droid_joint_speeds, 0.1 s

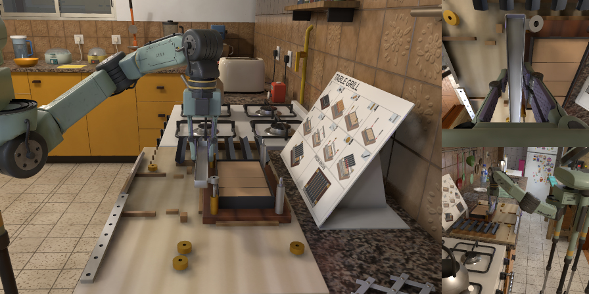R joints -50 111 69 106 -117 -102 40, 650 -69 99, -1 -3 -100, 97 -23 -1, 26. Torso joints 581. Base. Camera 481 -860 401, 25 91 -34, 97 -26 1

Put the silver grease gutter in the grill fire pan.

[-0.01, -0.02, 0.01, 0.03, 0.01, 0.01, -0.01, 0.87, 0.000, 0.000, 0.000, 0.00]
